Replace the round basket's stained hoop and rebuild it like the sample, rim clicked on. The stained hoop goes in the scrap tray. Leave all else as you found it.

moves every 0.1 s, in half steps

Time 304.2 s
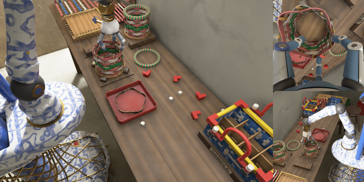C551 R462654448502600502587497549082t500451647i544524645m458525645e413556392

R499514499
R501504499
R501494499i498501501m497499502
R501484499m497499501
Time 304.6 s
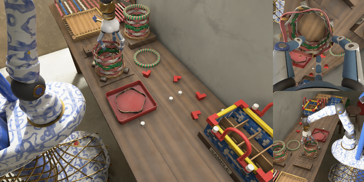C551 R462652448500600500587500549081t500451647i542525649m458525649e413556392

R499476499t500497500i503501499m496501500
R499478499499494501500t500491500i509503498m494504498
R499484499500486500500t500486499i514506498m490507497
R496488498500478500500t500483500i516508499m487509498
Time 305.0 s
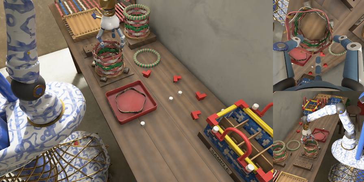C551 R462648448499600499585501553096t500443647i548528647m451527648e412555391

R494490497500470500500t500482499i517509499m484510498
R494494497500466500500t500483500i517509499m483510499
R496496496500466500500t500483498i516509497m483510497
R494496497500466500500t500483495i516509494m484510494
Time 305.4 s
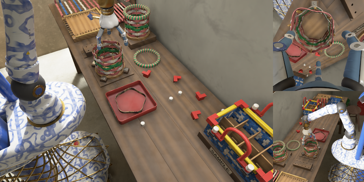C551 R461646447499600499569501572141t500421646i568539646m432539646e412554389

R494496497500464500500t500486493i515509492m485509492
R496498496499464501500t500488493m490506493
R496500496499466501500t500492495
R494500497500466500500
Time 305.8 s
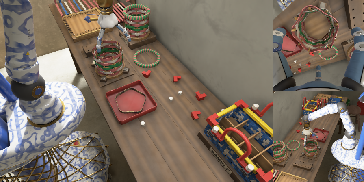C551 R460645446499600499547502588142t500405639i582547639m418547639e412554388

R493498495500466500500
R494498497500466500500
R494500497500466500500
R496500496500468500500i500500499
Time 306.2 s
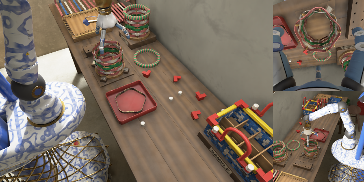C551 R459645445499600499522501598142t500404637i583548639m417548638e411553386

R496500496500470500500
R496500498500476500500
R497500500500482500500
hold
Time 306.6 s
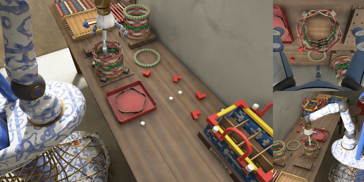C551 R458645445500600499503501600142t500404637i583548638m417548638e411553385

hold
R500500506t500503502i499499501m502499501
R501502513t500509506i494497505m507496505
R501502516t500512508i491495507m509495507
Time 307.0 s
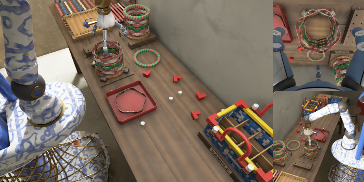C551 R458645446500600499502501600142t500406639i582547639m419547639e412554386

R501502516t500511507i491495507m508495507
R502500517501498501500t500510504i490494505m508495505
R502502517t500508502i490494503m510494503
R502502514500500500500t500507501i491494502m511494502
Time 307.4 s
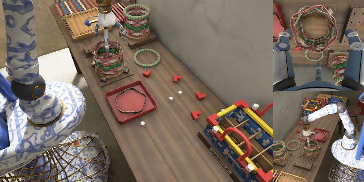C551 R458646450499600499501501600142t500420647i570540646m429541646e413555389

R501500516t500504500i491495501m510495501
R501502516t500504500i489494500m510494500
R502502514t500506500i490494500m509494500
R502502514t500509500i490494500m509494500
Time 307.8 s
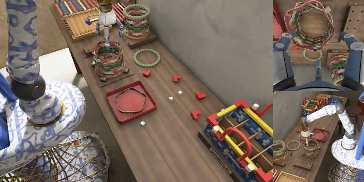C551 R458646453499600499502501600122t500426647i558533647m442533647e414556391

R501502516t500509500i490494500m510495500
R502502517t500508500i490494500m510495500
R501500516t500508500i490494500m510495500
R501500516t500508500i490494500m510494500
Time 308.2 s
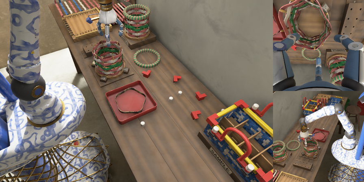C551 R459647457499600499502501600098t500437647i547527647m453527647e415557394

R501502516t500509500i490494500m510494500
R501502516t500509500i490494500m510494500
R502500514t500509500i490494500m510494500
Rt500509500i489494500m511494500
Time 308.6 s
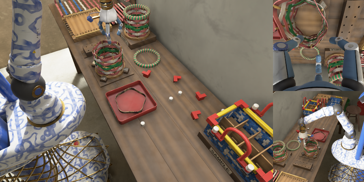C551 R459647460499600499502501600073t500448647i535520647m464521647e417559396

R500502503t500510500i489494500m511494500
Rt500512500i489494500m511493500
Rt500512500i489494500m511493500
Rt500513500i489494500m511493500
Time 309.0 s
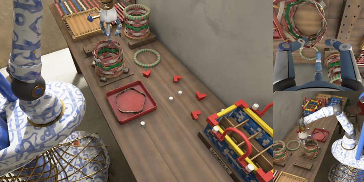C551 R459647461499600499502501600045t500461647i523513647m477513647e417559397

Rt500513500i490494500m511494500
Rt500513499i495497499m506497499
Rt500514499i496497499m505498499
Rt500508499i498499499m502499499
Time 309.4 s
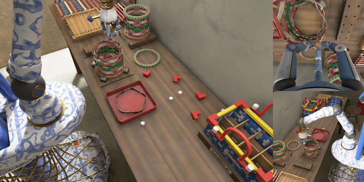C551 R459647461499600499502501600021t500477647i514508646m486508647e417559397

Rt500508497i487493494m513492494
Rt500501500i499500500m501499500
Rt500503501
Ri505503503
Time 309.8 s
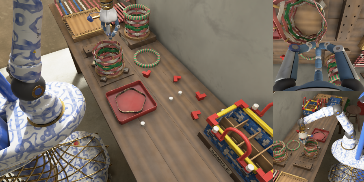C551 R459647461499600499502501600010t500483646i510506645m491505645e417559397

Rt500503501i499499502m501499502
Rt500505500m503498501
Rt500506500i496498500m504498500
Rt500506500i495497500m506497500
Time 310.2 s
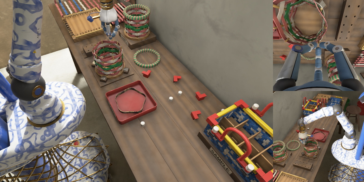C551 R459647461499600499502501600006t500488647i510505647m491505647e417559397

Rt500505500i495497500
Rt500505500i495497500m504498500
Rt500505498i494497497m507496496
Rt500510494i487493491m514492491
Rt500505497i493496496m508496496
Rt500505498
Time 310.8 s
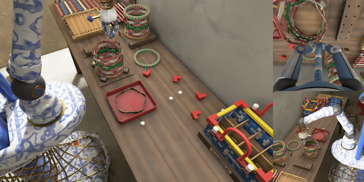C551 R459647461499600499502501600000t500492647i507504647m494503648e417559397

hold
R500504500m507496496
R500516500i494496497m506496496
R500522500
R501518499
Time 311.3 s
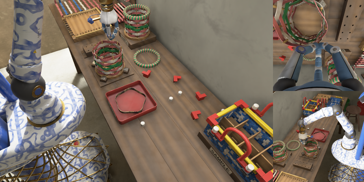C551 R459650461499600499502501600000t500492647i507503648m494503648e417559397

R499510499
R494504503
R490502504t500504498i496497497
R491502502m505496497
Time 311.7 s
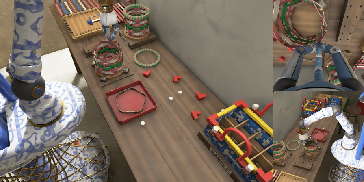C551 R458652461499600499502501600000t500492647i506503647m495503647e417559398

R493504501i497497497
R496508501m504496497
R500512500t500503498m503497497
R501516499t500505497i494497496m506497496
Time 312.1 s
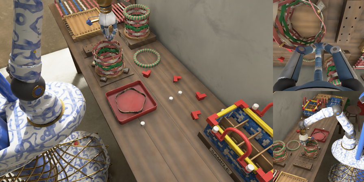C551 R457652461499600499502501600000t500493647i506502646m495502646e417559398

R500518500
Ri493497497m507497497
Rm508496497
R500516497t500506498
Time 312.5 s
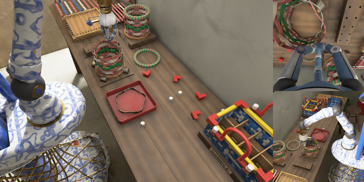C551 R457652461499600499502501600000t500493646i506502646m495502646e417559398

hold
Ri492496497
R500512500
R500504500
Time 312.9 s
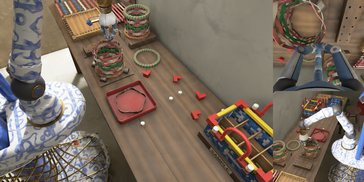C551 R457652461499600499502501600000t500494647i505502646m495502646e417559398

R500498500
R499490499
R499482493m508495495
R498476480t500506497i492496496
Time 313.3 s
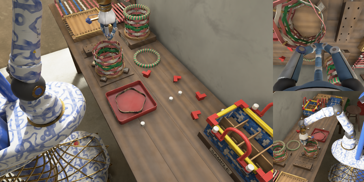C551 R457649460499600499502501600000t500493647i505502647m495503647e416559397

R494478460t500507496i491495494m510494494
R489488437t500509495i489494493m512494493
R485498424m513493492
R486500419t500511494i487493492m514492491
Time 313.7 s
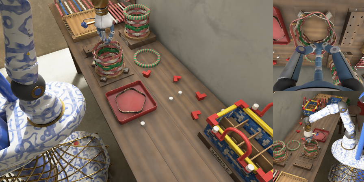C551 R454647446499600500502501600000t500493647i506503647m494503648e411554387

R486500419t500512494i486492491m515491490
R486500419t500506497i492496496m509495495
R487500426t500504498i495497497m506496497
R489500443
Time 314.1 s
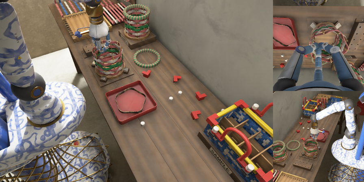C551 R451647431499600500502500600000t500492647i506503647m494503648e404550374

R493500463m506496496
R498500483i495497497
hold
Rm506496496
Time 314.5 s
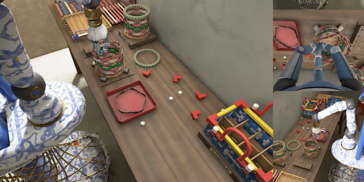C551 R451647426499600499502501600000t500492647i506503647m494503648e402549371

Rt500504497
R501504501
R501514501
R501522501m505497497
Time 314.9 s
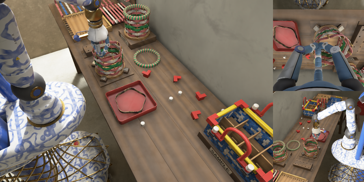C551 R451649426499600499502501600000t500491647i506503647m494503647e403549372

R500518500
R500512500i496497497
R506506500
R510502499m505496497
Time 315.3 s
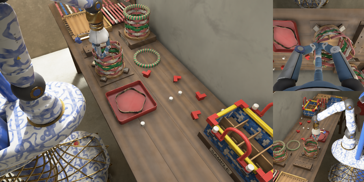C551 R452651426499600499502501600000t500491647i506503646m495503647e404550373

R510500496m504496497
R507504496i497497498
R504508499i498497498m503496497
R500512500t500505498i495497497m506497497
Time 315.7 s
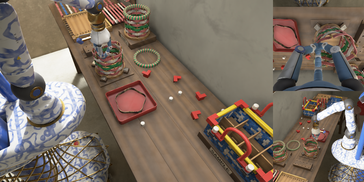C551 R453652426499600499502501600000t500493646i505501645m496501645e405550374

R500516500i494497497
R500518500
Rt500505498m507497497
Ri493497497
Ri494497497m506497497
Ri493497497m507497497
R499514499i494497497
R499506499i492496497m508497497
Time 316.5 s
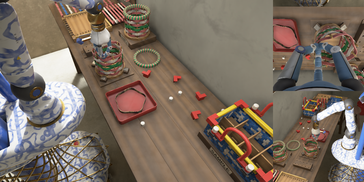C551 R453652426499600499502501600000t500494646i505502645m496501646e405550374

R500500500
R500492500
R499486499t500505498
R500478500
